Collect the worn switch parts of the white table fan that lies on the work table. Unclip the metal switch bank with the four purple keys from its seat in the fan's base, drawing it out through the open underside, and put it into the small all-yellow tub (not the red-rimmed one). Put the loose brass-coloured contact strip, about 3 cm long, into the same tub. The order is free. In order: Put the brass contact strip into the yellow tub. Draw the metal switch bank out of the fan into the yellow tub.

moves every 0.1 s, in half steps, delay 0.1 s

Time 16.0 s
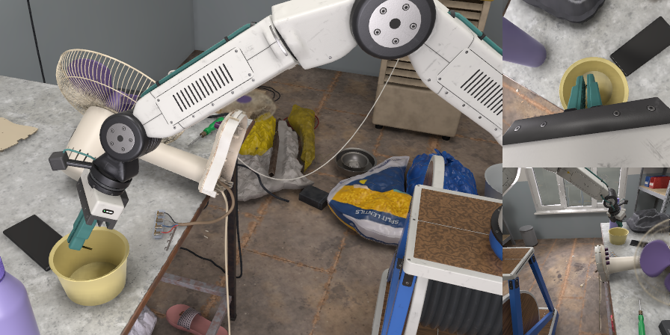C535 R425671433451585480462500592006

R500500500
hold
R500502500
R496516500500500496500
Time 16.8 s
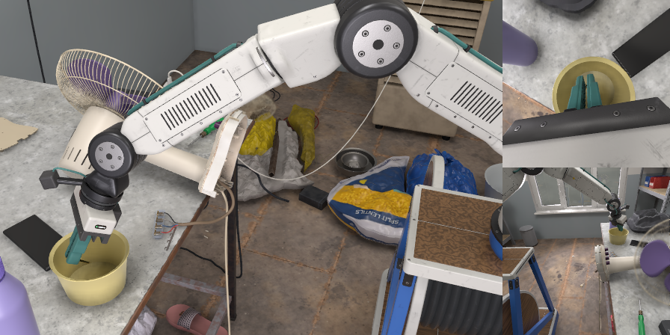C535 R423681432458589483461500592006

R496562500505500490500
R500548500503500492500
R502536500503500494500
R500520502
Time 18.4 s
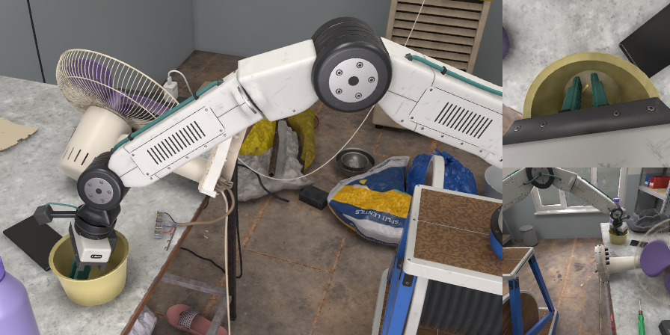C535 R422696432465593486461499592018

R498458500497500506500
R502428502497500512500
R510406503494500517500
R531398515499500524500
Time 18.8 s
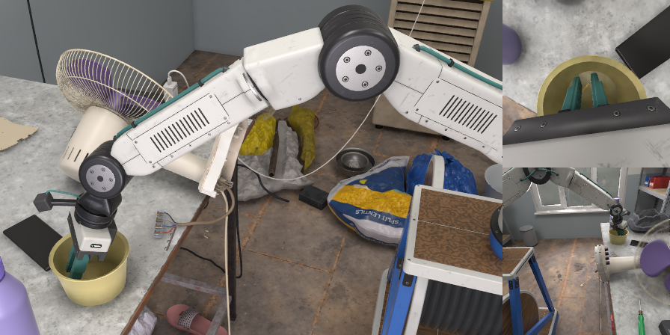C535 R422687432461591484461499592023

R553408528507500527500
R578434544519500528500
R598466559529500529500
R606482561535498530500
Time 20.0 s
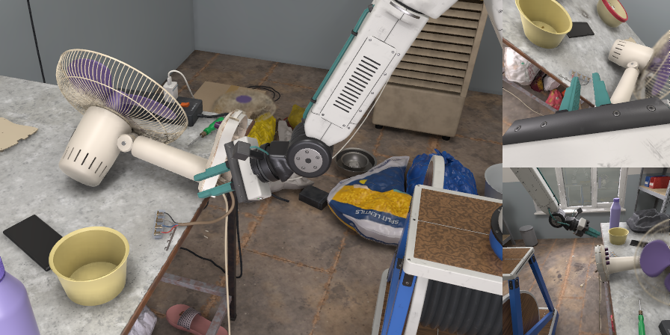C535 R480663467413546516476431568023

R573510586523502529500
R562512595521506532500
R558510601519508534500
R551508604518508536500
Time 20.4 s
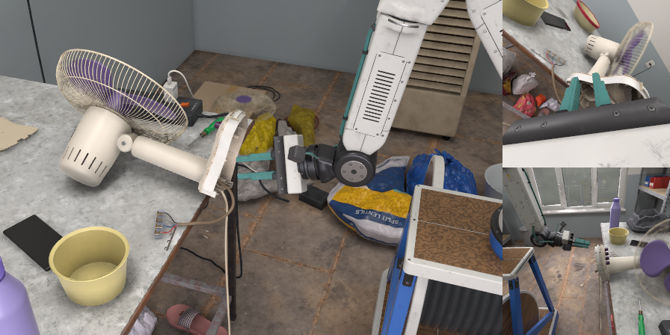C535 R497665486405522524494417555023

R541506605518510540500
R512502600516510538500
R485498589515508532500
R470496559508504519500
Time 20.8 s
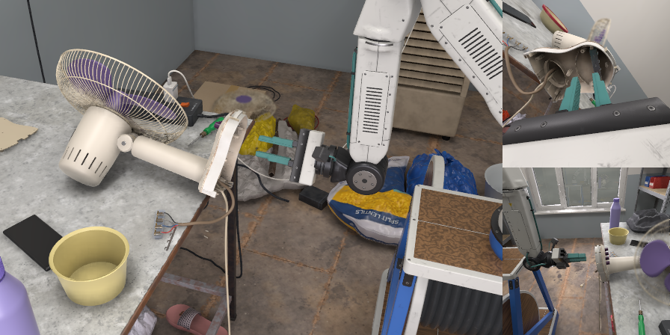C535 R505665508405492531521412543023

R469496529503502506500
R479496510
hold
hold
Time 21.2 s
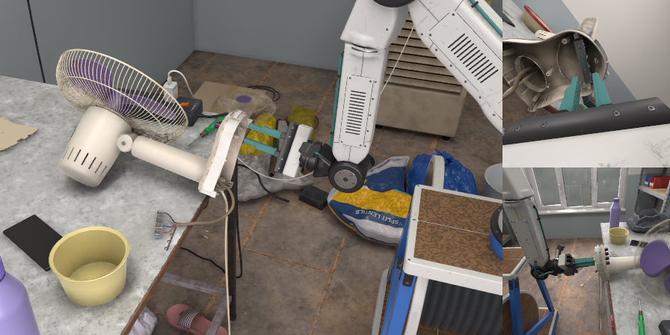C535 R500665516407483532530413539023

hold
R489498505
R479496508500502500500
R473496509
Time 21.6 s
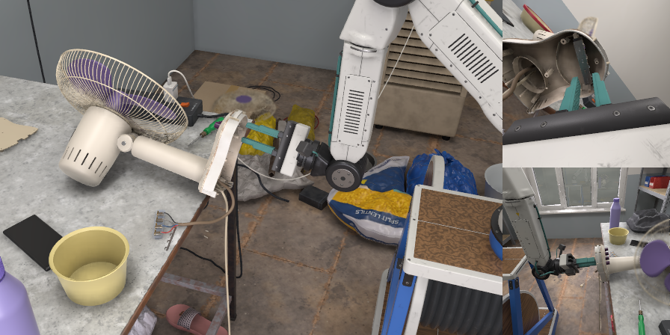C535 R498664517407483532530413539023

R473496509
R477496508
R483496506
R489496505
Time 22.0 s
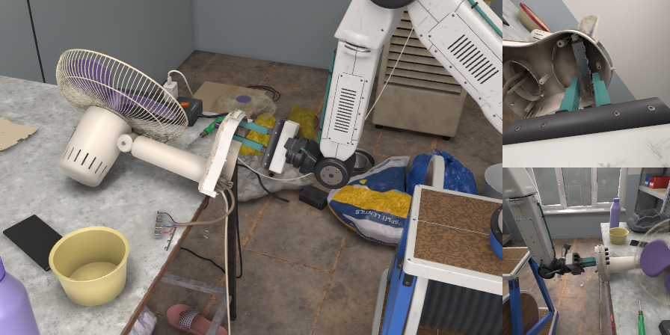C535 R492663519407483533530413539023

hold
hold
hold
R500500498500500502478
hold
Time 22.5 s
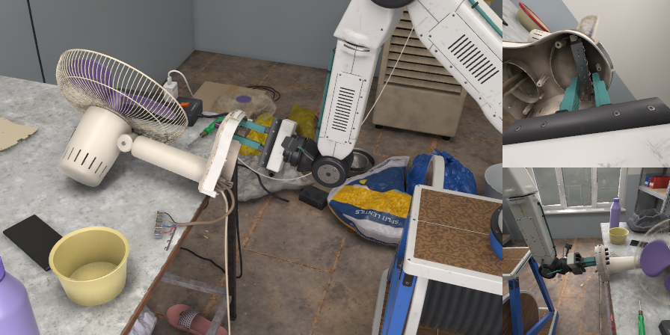C535 R491663519407483533530413539023

hold
hold
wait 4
R504504500
R506506499
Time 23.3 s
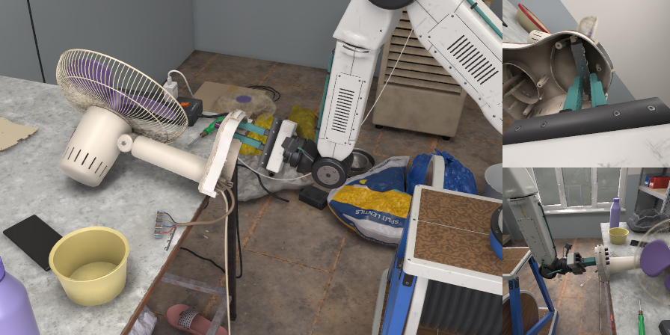C535 R491663519407482533531413539015

R508510499
R508510497
R512514497
R510512499
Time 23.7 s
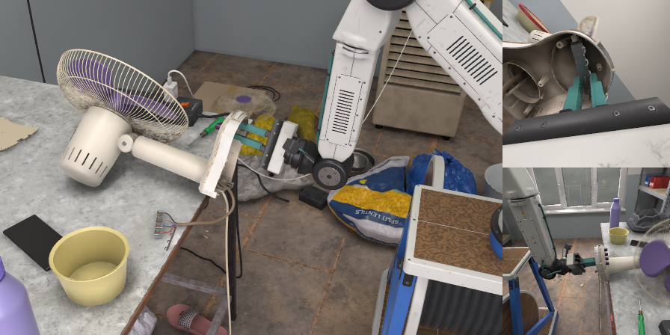C535 R492664519407481533531413539015

hold
hold
R504508500
hold
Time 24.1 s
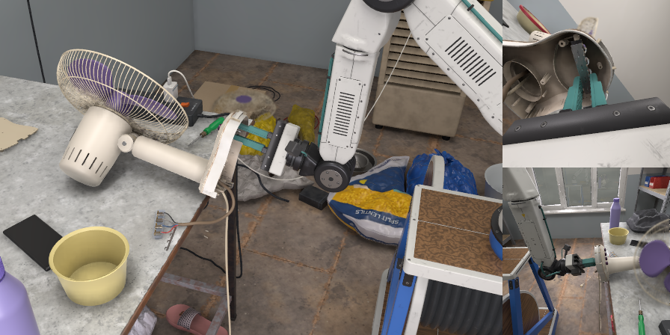C535 R493664518407480532532413538015

R506508501
R512506497
R519504494
R521502492500502498500
R521502494
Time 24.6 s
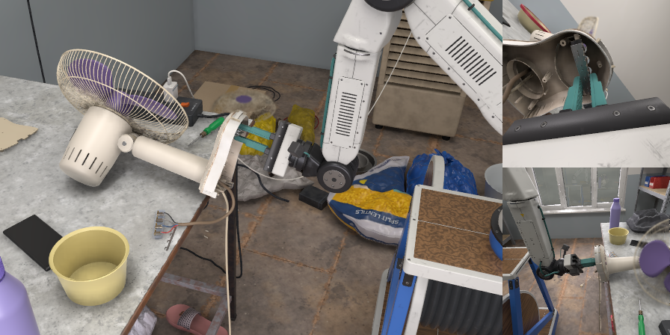C535 R495665518407482533531413539015

R512502497
hold
hold
hold
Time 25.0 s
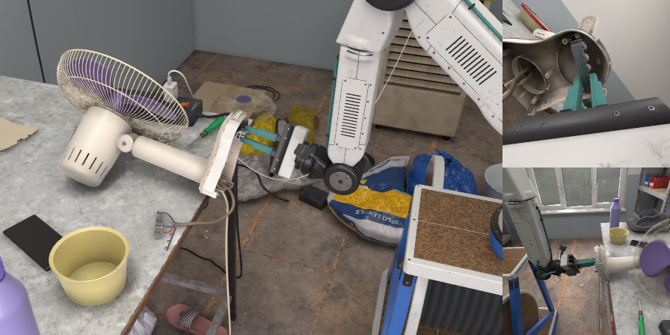C535 R498665517408482533531413538015

R517502494
R534506485498498498500
R547512473499498488500
R550516461503496476500
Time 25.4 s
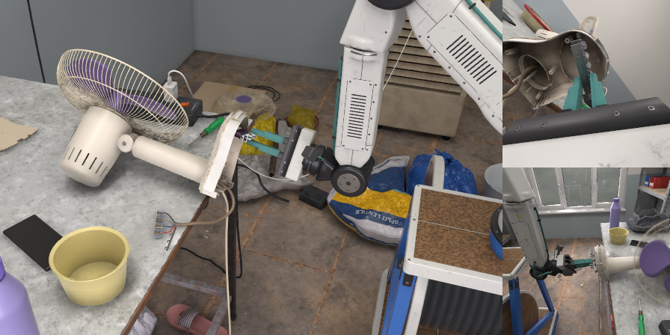C535 R503666514407484533529413539015

R533518451506492460500
R512516447509488449500
R500514446514486445500
R496510445518484446500
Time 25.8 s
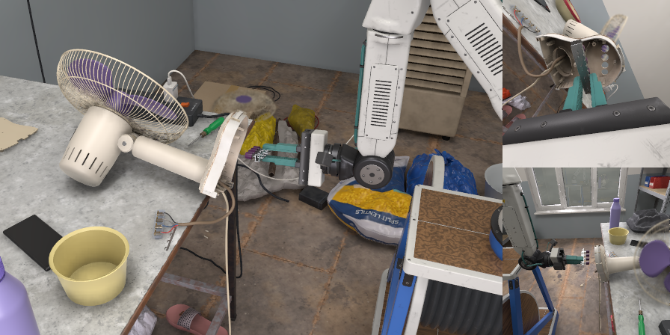C535 R509670504404512527497406534015

R492504441520480448500
R486500440521478452500
R472490437523476456500
R459480433524476460500
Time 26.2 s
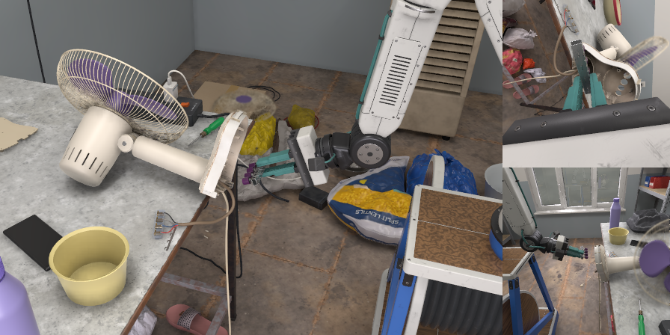C535 R506671490412544517458410515015

R439466431521478470500
R421454431518480480500
R409456432516482484500
R402464433516482486500
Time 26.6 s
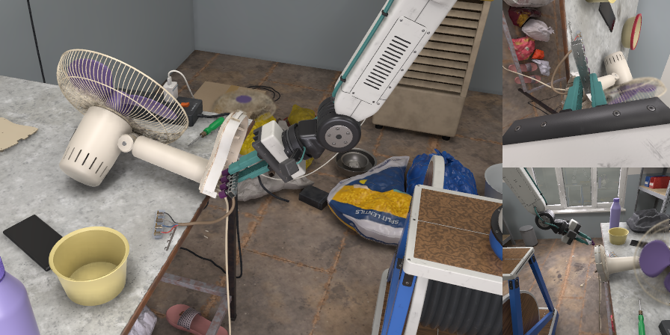C535 R491663475420559512440421492015

R400474435513480487500
R398482435511478487500
R396492435511478487500
R394498435513478489500
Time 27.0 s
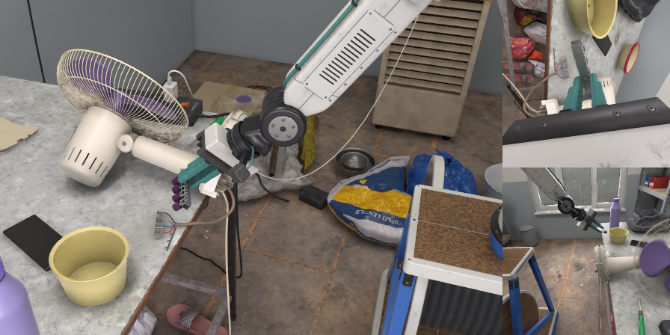C535 R468658460426567507434429474015

R392504436513478489500
R394510439511476489500
R403514444511478493500
R415514449509480495500
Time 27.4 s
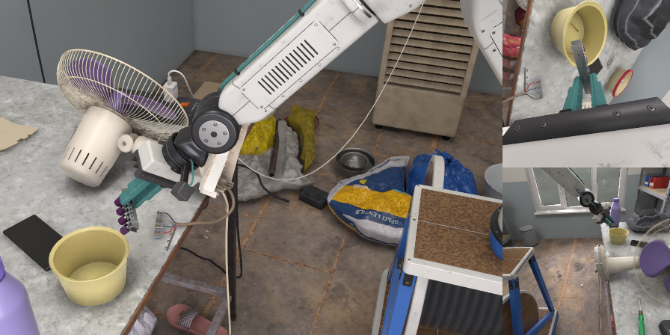C535 R445659447431573501434438456015

R437512463506486497500
R460508478504490498500
R481502490
hold
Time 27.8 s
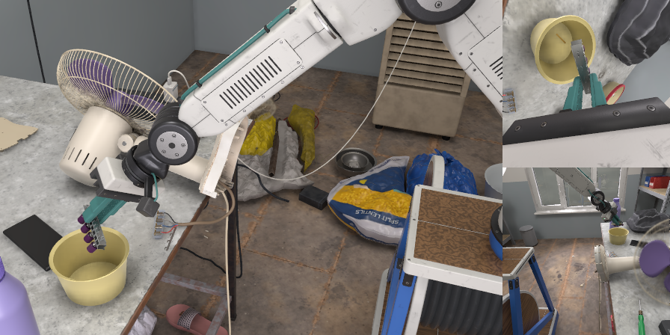C535 R432662439433574497438442447015

hold
hold
hold
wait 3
R496518502500500496500
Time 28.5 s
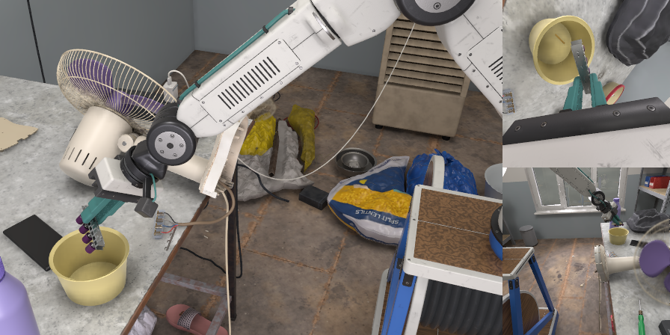C535 R432662439433574497438442447015

R490538501499500490500
R484560500499500486500
R484570498502500484500
R488572499501500486500
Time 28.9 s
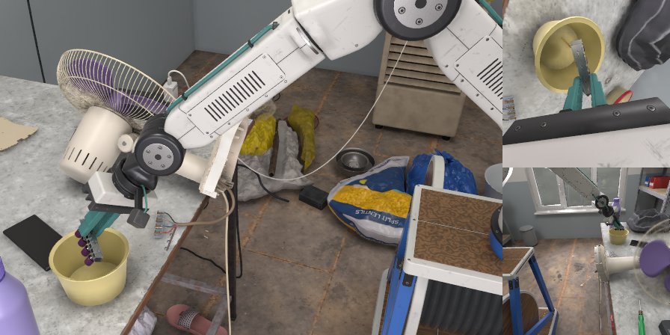C535 R430672439440580497433448447015

R494562499499500490500
R500550502499500492500
R502536500501500494500
R500518500
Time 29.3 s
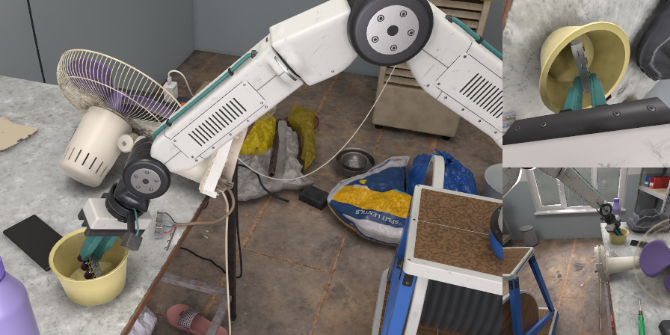C535 R429685439446584498429453447015

hold
R502500500
hold
R500500500
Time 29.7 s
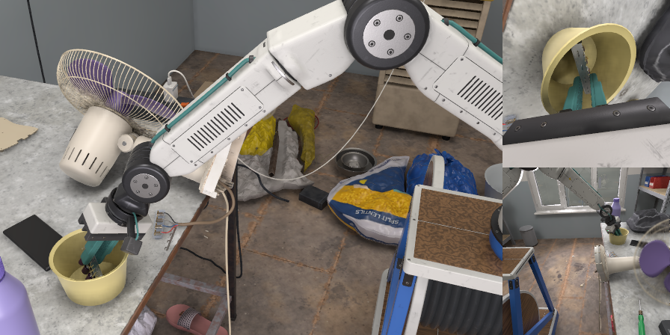C535 R429686439447585498429454447015

hold
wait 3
R498500498500500500515
hold
hold
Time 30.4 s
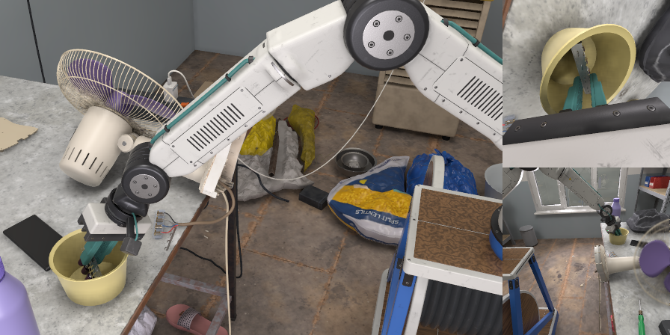C535 R428687439447585498429454447015

hold
hold
hold
hold
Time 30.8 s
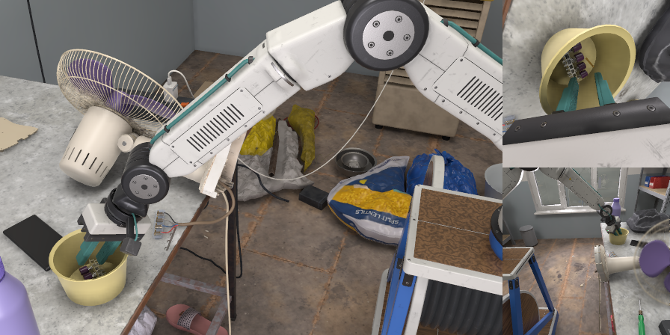C535 R428686439447585498429454447030

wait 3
R500490500
R500474500500500502500
R502452500499500508500
R504428500499500512500
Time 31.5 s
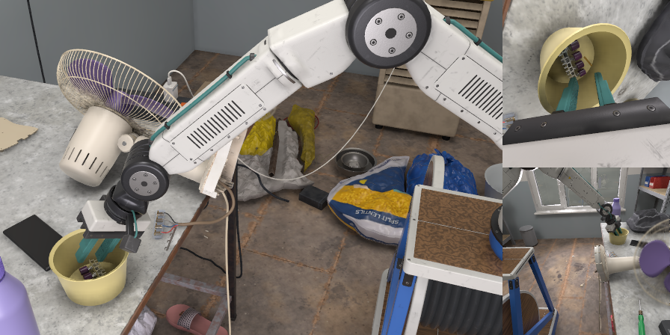C535 R428684439446584498429453447030

R510406501500500516500
R520396502500500520500
R534392502498500518500
R550396501499500514500
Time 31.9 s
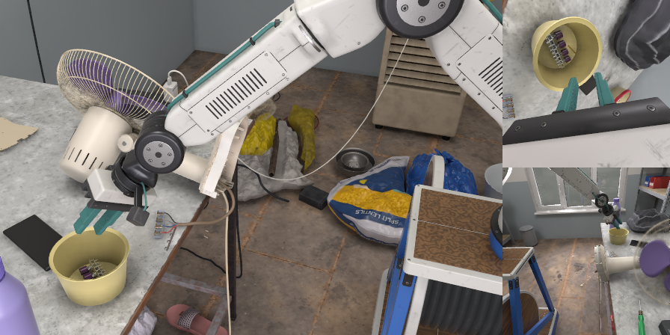C535 R431665439436577497436445447030

R560410500501500510500
R562426501
R552446499500500502500
R536464500
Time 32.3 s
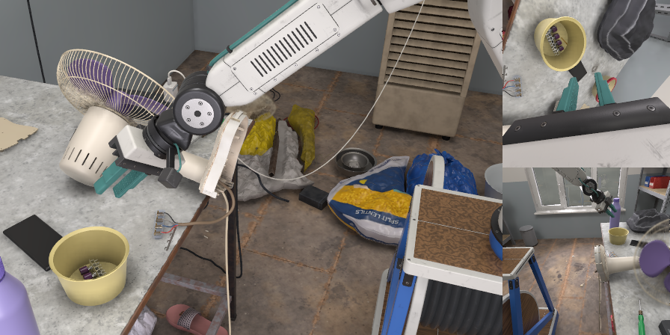C535 R443644439430571497440440447030

R520482500500500500500
R508492501
hold
hold
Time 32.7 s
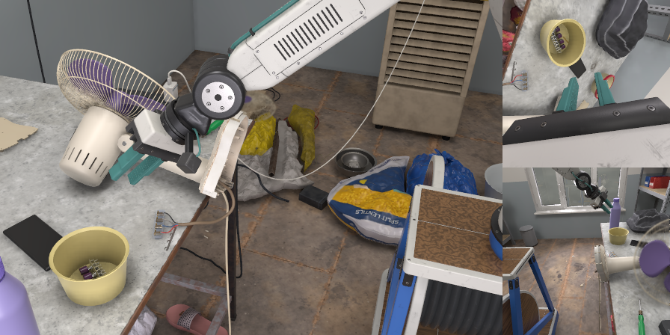C535 R449639439430571497441439447030

hold
hold
hold
hold
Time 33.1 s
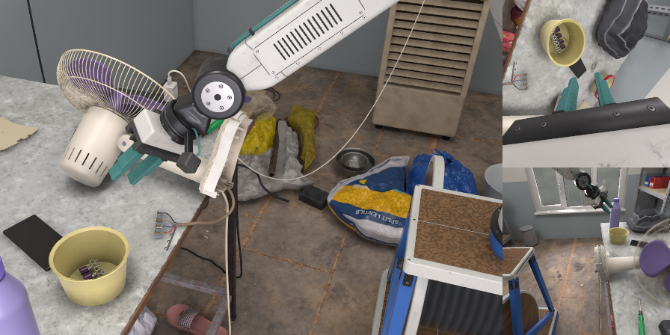C535 R449639439430571497441439447030

hold
hold
hold
